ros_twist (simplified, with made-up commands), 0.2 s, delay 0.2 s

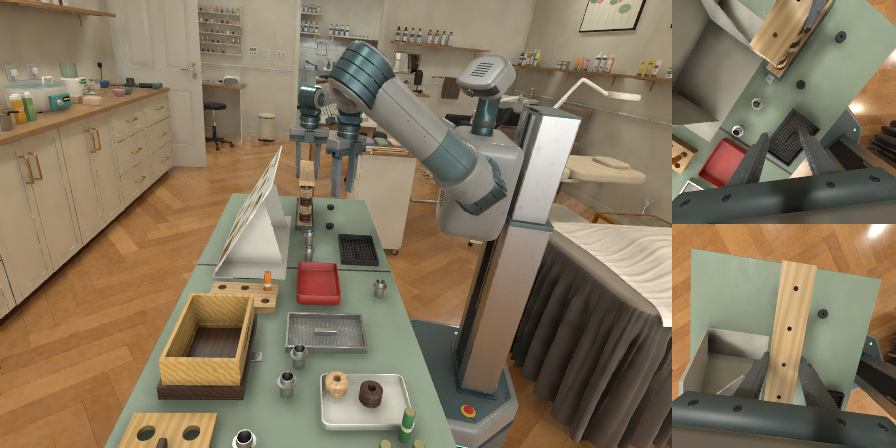R 589 -49 171, 0 0 -100, -97 -26 0, 50. L 437 104 186, 0 0 -100, -51 -86 0, 56. Base. Camera 276 1200 580, 14 -90 -42, -98 -19 9

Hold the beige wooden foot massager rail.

right_twist: {linear: {x: -0.140, y: -0.134, z: 0.015}, angular: {x: 0.00, y: 0.00, z: 0.00}}
right_gripper: {position: 0.040}
left_twist: {linear: {x: 0.005, y: -0.006, z: 0.000}, angular: {x: 0.00, y: 0.00, z: 0.00}}
left_gripper: {position: 0.056}
cmd_vel: {linear: {x: 0.000, y: 0.000}, angular: {z: 0.00}}
